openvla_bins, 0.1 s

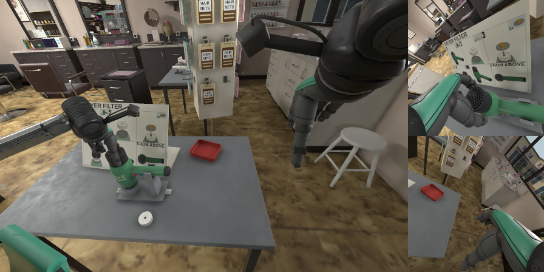R 168 4 300, 5 81 59, 37 -56 74, 96, tips 15 -12 123, 21 106 124, 4 106 125, -13 107 122, -28 104 102. L -288 64 535, 5 82 57, 54 46 -71, 65, tips 15 -6 125, 24 -87 125, 6 -87 126, -10 -39 65, -21 -39 58. Base. Camera 544, -5 -81 -59

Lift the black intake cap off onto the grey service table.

128 128 128 128 128 128 255 128 128 128 128 128 128 128 128 128 128 128 128 128 128 128 128 128 128 131 161 151 175 128 128 128 128 128 128 128 128 128 128 128 128 128 128 129 128 128 128
